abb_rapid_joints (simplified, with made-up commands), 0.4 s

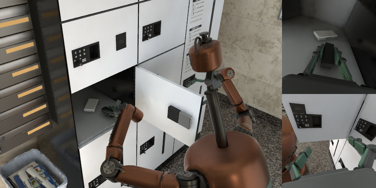R joints 36 69 38 108 -50 86 -52, 526 -287 969, 27 90 -33, 93 -15 35, 138. L joints 91 43 -37 96 -160 79 53, 925 71 834, 93 -1 -36, -1 -100 0, 39. Torso joints 58. Camera -219 990 1896, 57 -62 -54, -72 -69 2
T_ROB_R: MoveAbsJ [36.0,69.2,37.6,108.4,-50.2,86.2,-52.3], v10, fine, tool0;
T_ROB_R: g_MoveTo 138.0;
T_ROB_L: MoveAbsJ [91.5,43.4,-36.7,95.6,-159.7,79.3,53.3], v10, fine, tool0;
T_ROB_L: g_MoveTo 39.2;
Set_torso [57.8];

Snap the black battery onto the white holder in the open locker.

T_ROB_R: MoveAbsJ [36.0,69.2,37.7,108.4,-50.1,86.2,-52.3], v10, fine, tool0;
T_ROB_L: MoveAbsJ [92.7,44.6,-35.2,92.9,-154.0,77.1,48.6], v40, fine, tool0;
T_ROB_L: g_MoveTo 0.7;
